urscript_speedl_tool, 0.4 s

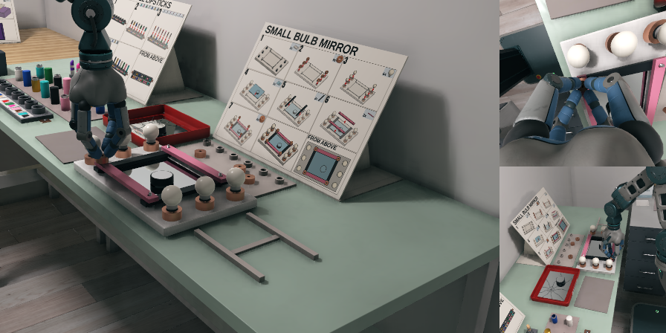R -270 429 1105, 0 100 0, 94 0 -34, 14, tips 0 -17 158, 17 0 158, 0 16 158, -16 0 157. Camera 501, 1 38 92, 100 -4 0

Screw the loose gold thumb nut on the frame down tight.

speedl(in_tool([-0.002, -0.001, 0.000, 0.02, 0.01, -2.20]), a=5)
rq_move(233)
set_thumb([0.000, 0.000, 0.000])
set_index([0.000, 0.000, 0.000])
set_middle([0.000, 0.000, 0.000])
set_ring([0.000, 0.000, 0.000])
